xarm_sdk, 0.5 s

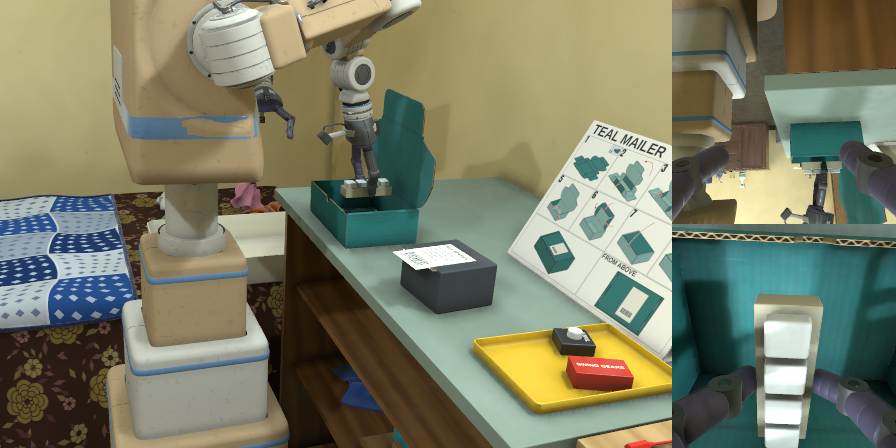R 362 10 912, 20 0 -98, 1 100 0, 29, tips 0 -23 146, 0 23 146. L 280 441 922, -1 -82 -57, 100 -2 0, 70, tips 0 44 146, 0 -43 147. Base. Camera -201 -1287 1336, 34 88 -34, 94 -34 5
right.set_servo_cartesian([362.0, 9.8, 912.1, -180.0, 11.8, 179.3])
right.set_gripper_position(193)
right.move_thumb(0.0, -22.6, 145.9)
right.move_index(0.0, 22.7, 146.2)
left.set_servo_cartesian([279.6, 441.4, 922.0, 179.9, 55.1, 88.9])
left.set_gripper_position(472)
left.move_thumb(0.0, 43.6, 146.1)
left.move_index(0.0, -43.0, 146.6)
base.move(0.0, 0.0, 0.0)

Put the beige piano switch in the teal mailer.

right.set_servo_cartesian([362.1, 10.4, 847.2, -180.1, 11.9, 179.3])
right.set_gripper_position(94)
right.move_thumb(0.0, -12.8, 142.2)
right.move_index(0.0, 6.9, 140.9)
left.set_servo_cartesian([279.7, 441.4, 922.1, 179.9, 55.0, 88.9])
left.set_gripper_position(471)
left.move_thumb(0.0, 43.0, 146.1)
left.move_index(0.0, -43.0, 146.4)
base.move(0.2, -0.1, 0.0)
